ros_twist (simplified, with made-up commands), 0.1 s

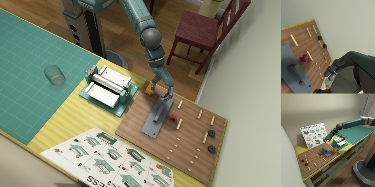R 721 -468 185, -2 -47 -88, 100 -4 0, 36, tips 22 22 124, 21 73 125, 4 74 125. Base. Camera 749 -801 790, -14 44 -89, 88 47 9

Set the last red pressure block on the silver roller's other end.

twist: {linear: {x: 0.000, y: 0.000, z: 0.000}, angular: {x: 0.00, y: 0.00, z: 0.00}}
gripper: {position: 0.036}
thumb: {thumb_x: 0.000, thumb_y: 0.000, thumb_z: 0.000}
index: {index_x: 0.000, index_y: 0.000, index_z: 0.000}
middle: {middle_x: 0.000, middle_y: 0.000, middle_z: 0.000}
cmd_vel: {linear: {x: 0.247, y: 0.000}, angular: {z: -0.01}}
